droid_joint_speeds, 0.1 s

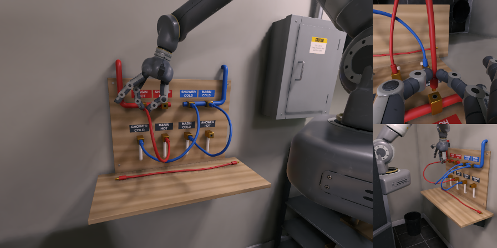R joints 44 37 53 101 -35 48 -51, 670 28 326, 24 24 -94, 55 76 34, 4, tips 0 -15 176, 30 94 177, 0 12 177, -30 94 177. Torso joints 858. Camera 111 442 435, 63 -73 -25, -75 -66 3

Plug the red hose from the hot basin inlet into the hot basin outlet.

[-0.01, -0.13, -0.04, 0.19, -0.08, -0.37, 0.13, 1.00, 0.000, 0.000, 0.000, 0.000, 0.000, 0.000, 0.000, 0.000, 0.000, 0.000, 0.000, 0.000, 0.000]
